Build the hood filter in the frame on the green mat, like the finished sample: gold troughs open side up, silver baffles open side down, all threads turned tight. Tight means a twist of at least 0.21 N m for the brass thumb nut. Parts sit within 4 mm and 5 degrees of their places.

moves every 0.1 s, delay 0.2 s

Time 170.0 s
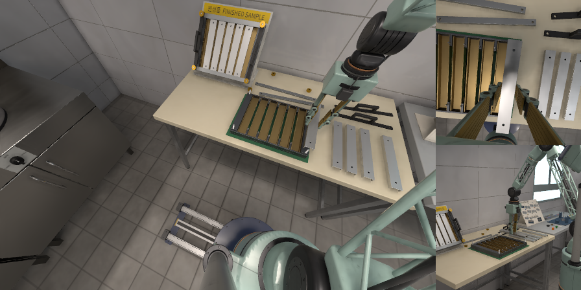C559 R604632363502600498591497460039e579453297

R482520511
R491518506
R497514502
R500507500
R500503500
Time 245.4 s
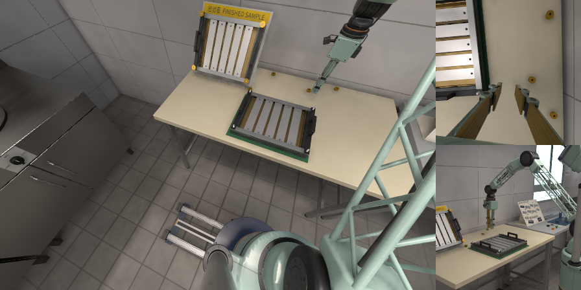C559 R633633425499600498548502588040e597486336

R511517531503480499500
R507515520503487499500
R504514512503493499500
R501508504
hold
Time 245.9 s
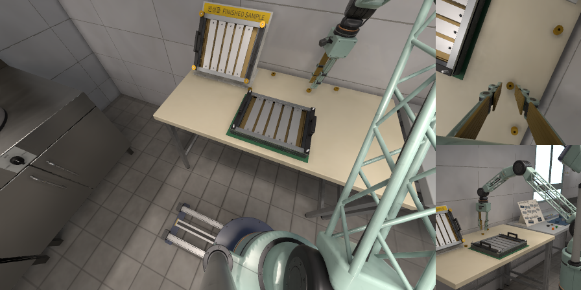C559 R638642441499600498512502599040e601500346

R500501500501500500500
hold
hold
R501508499
R502515498
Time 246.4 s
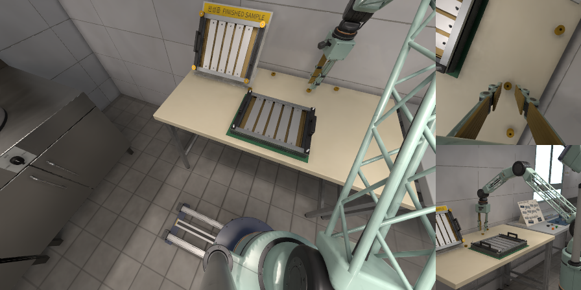C559 R639643441500600500511500599040e601499346

R501519499
R500516500
R500512501
R500508500
R500503499
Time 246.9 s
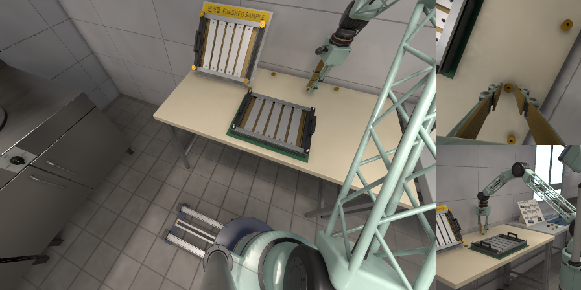C559 R639651441500600500511500599040e602503348

hold
hold
R500500500500500500476
hold
hold
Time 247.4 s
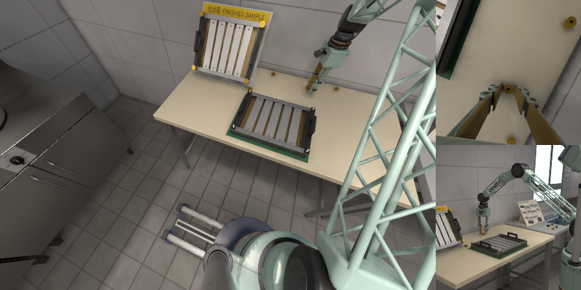C559 R639652441500600500511500599040e602503348

hold
hold
hold
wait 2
R498491495500497500500
R496481488500493500500
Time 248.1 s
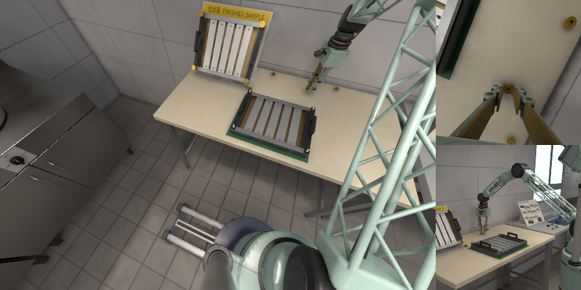C559 R639652441500600500511500599026e602503349

R492474475500486500500
R488476464500479500500
R486477456499476500500
R485478453498474500500
R484481452497473501500
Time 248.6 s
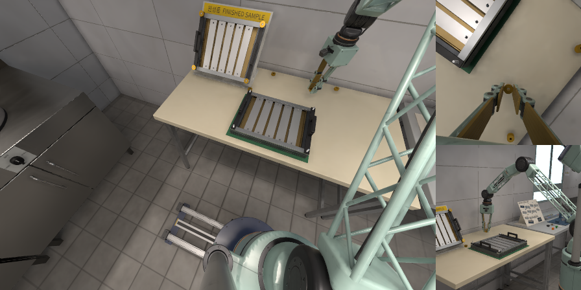C559 R634641426501600503481498598026e598486336

R484484452497473501500
R484487452497473501500
R485490453497473501500
R487493458497476501500
R489497466497481501500
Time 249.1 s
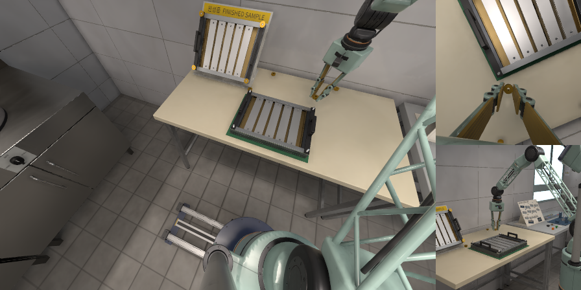C559 R626633401501600503435499576026e592469318

R492504478497487501500
R496508488498492501500
R498507495
R499503498
hold
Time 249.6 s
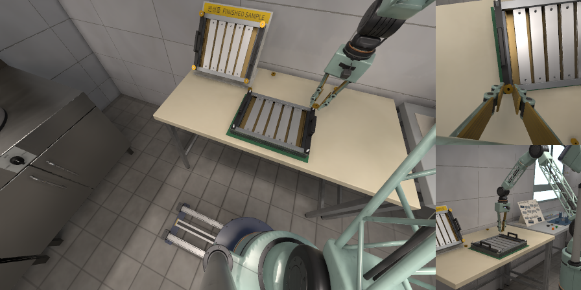C559 R622634389500600501420499560026e590465313

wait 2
R501500501
R503501503
R504501504
R503501504
R503501504
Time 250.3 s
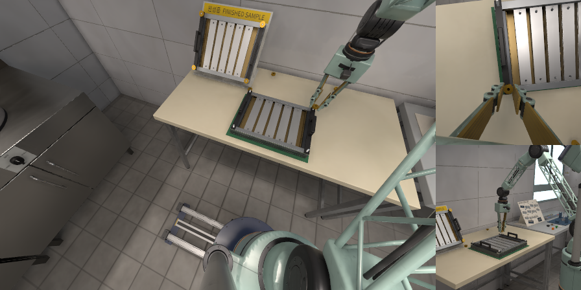C559 R623635390499600500420499560026e591466314

R503501504
R504501504
R504501504
R503503504
R501504502
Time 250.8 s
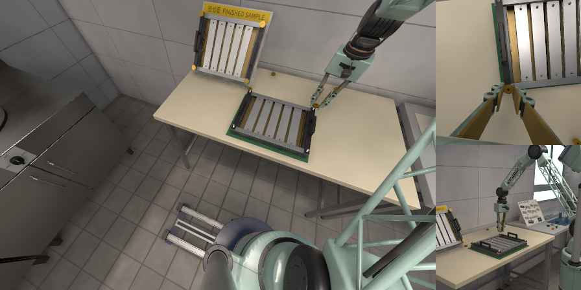C559 R625635392499600500420499560026e592467315

R500505501
R500505500
R500505500
R500505500
R500504500
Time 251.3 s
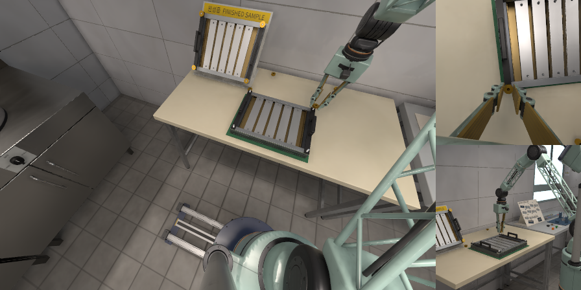C559 R625638393499600500420499560026e593469317

hold
hold
hold
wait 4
R501500500500503500500
R501500500500517500500
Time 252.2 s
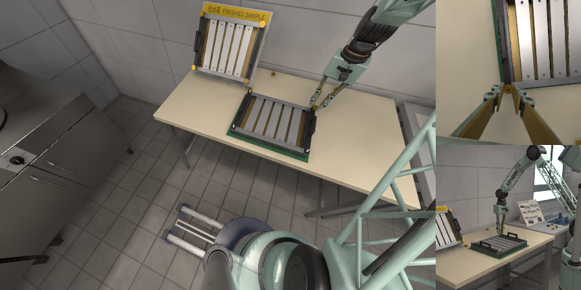C559 R625639393499600500420499560026e593469318

R501500500500532499500
R500500500500539499500
R500500500500540500500
R500500500500539501500
R500500500500539500500
